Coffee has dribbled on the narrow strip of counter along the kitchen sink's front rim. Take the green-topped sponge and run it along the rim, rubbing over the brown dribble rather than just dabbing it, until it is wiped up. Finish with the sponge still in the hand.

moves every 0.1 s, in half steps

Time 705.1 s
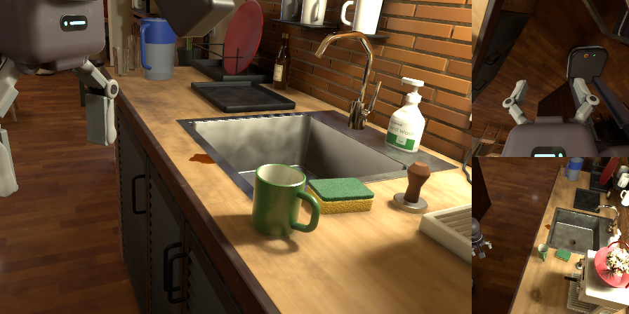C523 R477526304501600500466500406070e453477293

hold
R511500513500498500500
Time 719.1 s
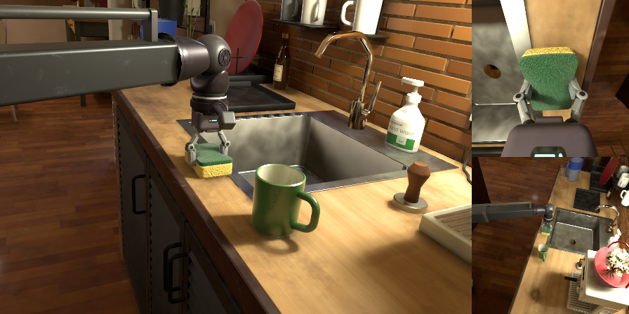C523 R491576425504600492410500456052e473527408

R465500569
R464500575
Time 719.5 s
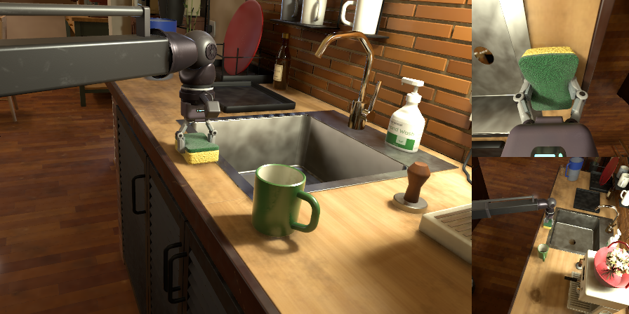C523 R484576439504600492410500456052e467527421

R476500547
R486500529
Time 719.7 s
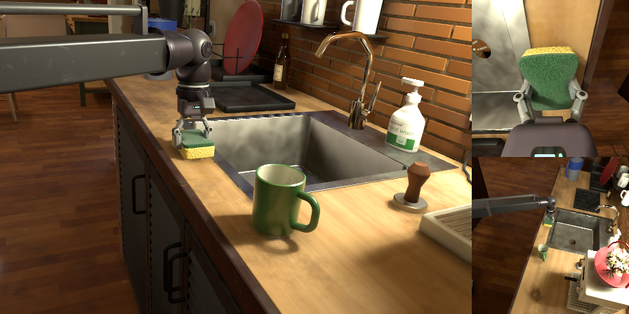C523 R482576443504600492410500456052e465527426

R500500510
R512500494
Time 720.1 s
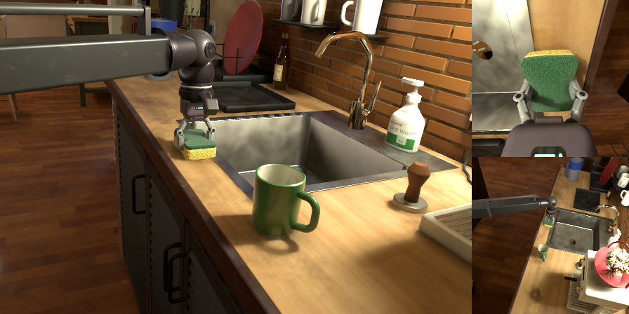C523 R485576441503600493410500456052e467527425

R539500439
R538500434
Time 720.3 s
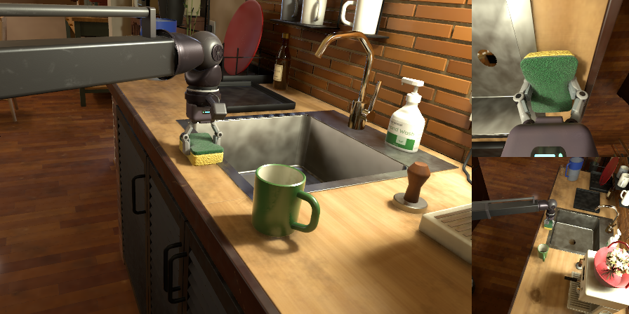C523 R489576434503600493410500456052e470527419

R534500436
R530500441
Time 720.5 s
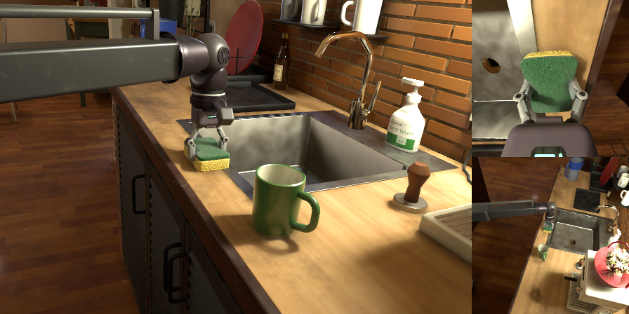C523 R491576429503600493410500456052e473527413

R523500455
R515500472
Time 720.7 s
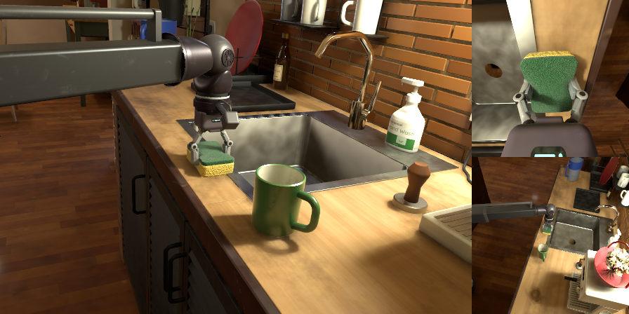C523 R494576424503600493410500456052e475527408

R503500492
R492500511
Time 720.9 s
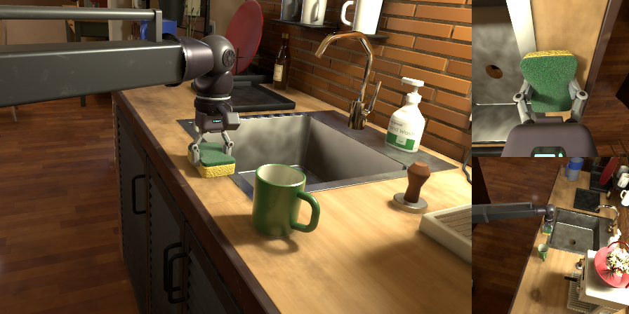C523 R494576423503600493410500456052e475527407

R480500535
R469500557
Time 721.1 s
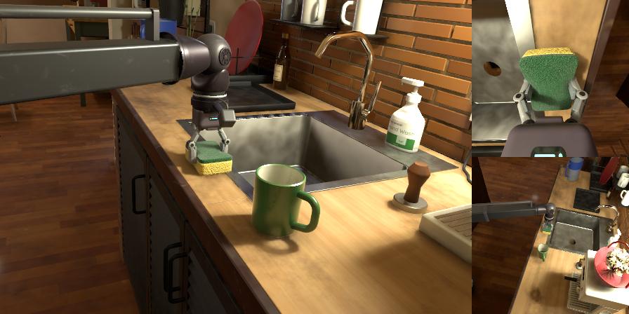C523 R492576426504600493410500456052e473527410

R461500575
R457500585
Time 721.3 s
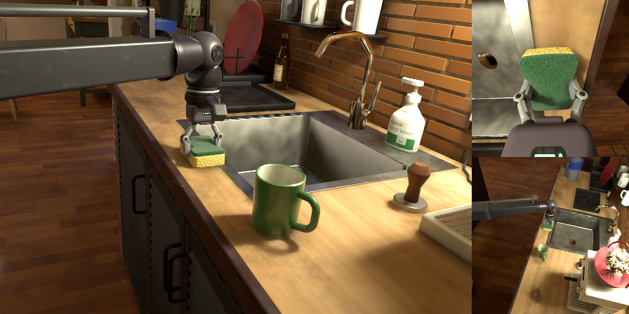C523 R487576436504600492410500456052e470527417

R454500588
R454500588
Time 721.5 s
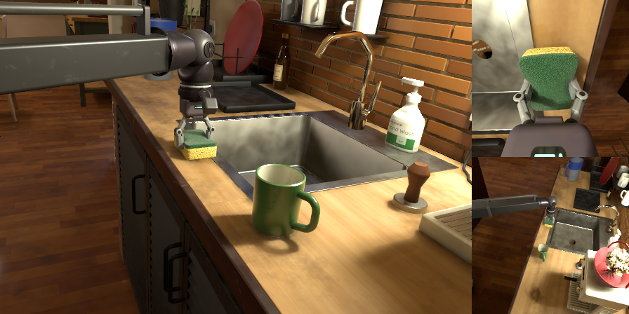C523 R482576445504600492410500456052e466527426

R460500580
R467500570
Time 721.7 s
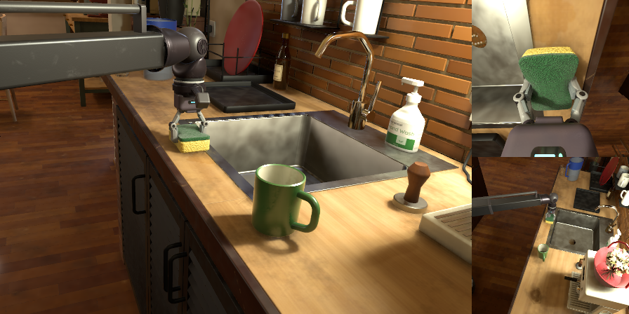C523 R479576451504600492410500456052e463527434

R477500550
R484500533
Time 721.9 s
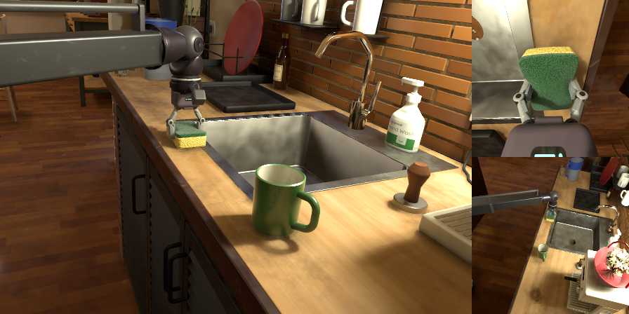C523 R477576457504600492410500456052e461527439

R491500516
R497500508
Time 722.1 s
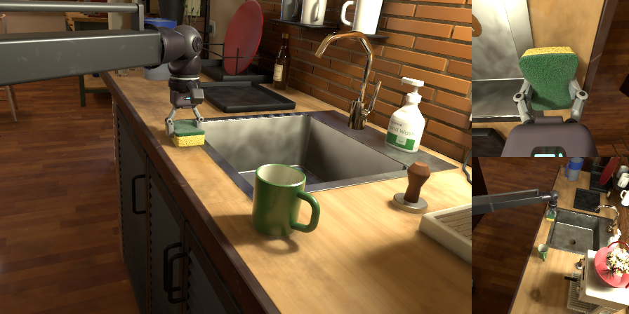C523 R476576458504600492410500456052e460527441

hold
hold
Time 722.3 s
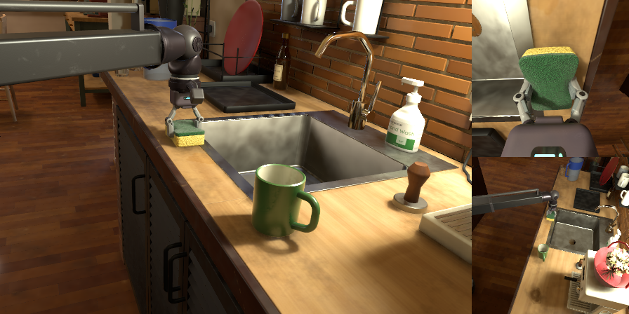C523 R476576459504600493410500456052e460527441

hold
R499494502e500492500
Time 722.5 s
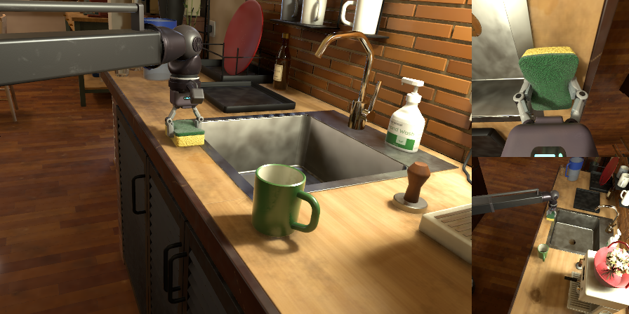C523 R476576459504600493410500456052e460527441

R499480502e500480500
R499466502e500466500
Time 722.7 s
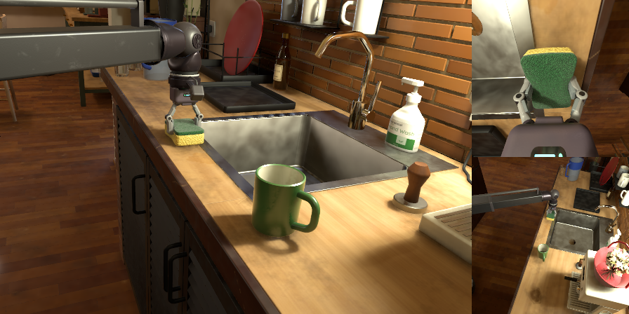C523 R476573459503600493410500456051e460525441

R500452500e500458500
R501442498e500456500
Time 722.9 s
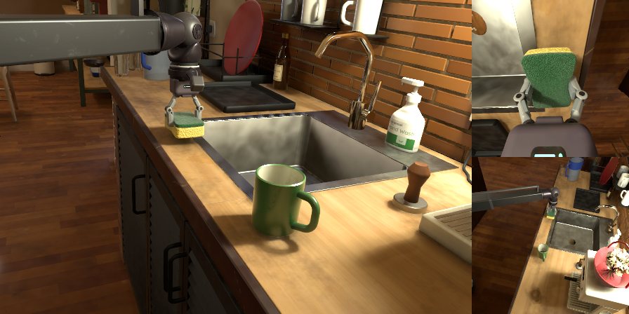C523 R476568459503600493410500456051e460521441

R501440498e500454500
R501442498e500456500
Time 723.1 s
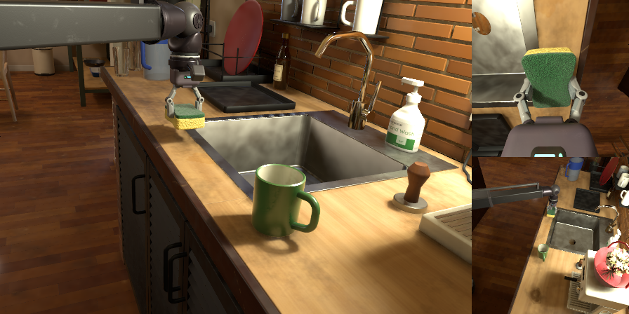C523 R476563459504600492410500456051e460516441

R500442500e500456500
R500442500e500456500
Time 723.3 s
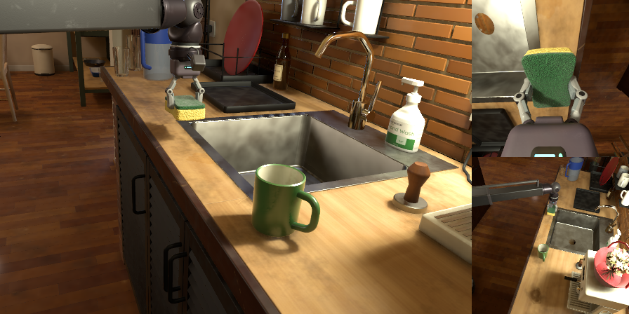C523 R476558459504600492410500456051e460511441

R500442500e500456500
R500442500e500456500
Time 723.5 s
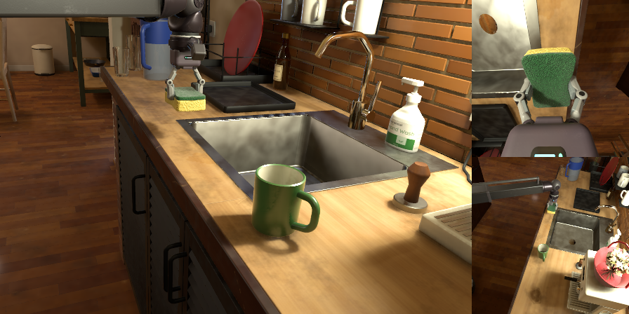C523 R476553459504600492410500456051e460506441

R500442500e500456500
R500444500e500456500
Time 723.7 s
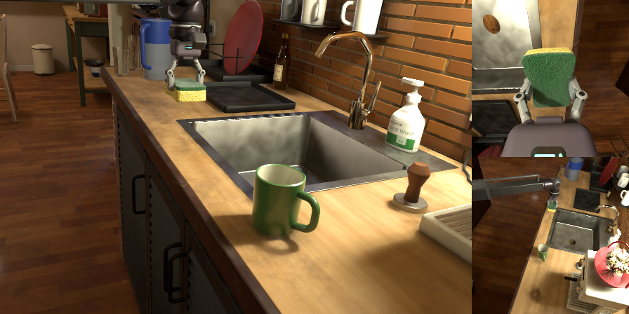C523 R476549459504600492410500456051e460501441

R501450498e501456498
R501462498e501462498
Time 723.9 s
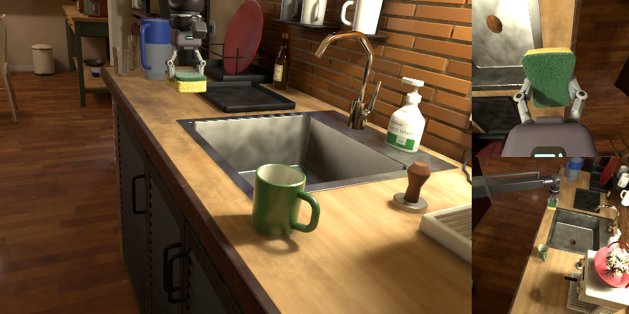C523 R476543459503600493410500456051e460496441

R500480500
hold
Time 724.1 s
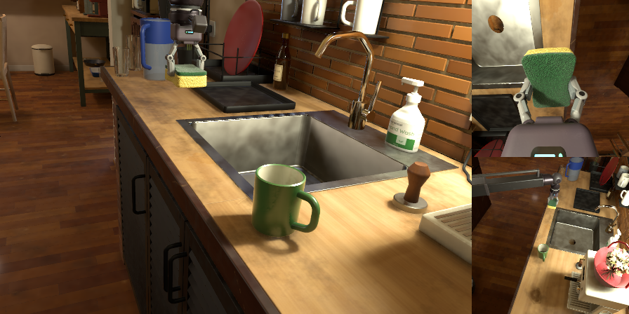C523 R476542459503600493410500456051e460493441

hold
hold
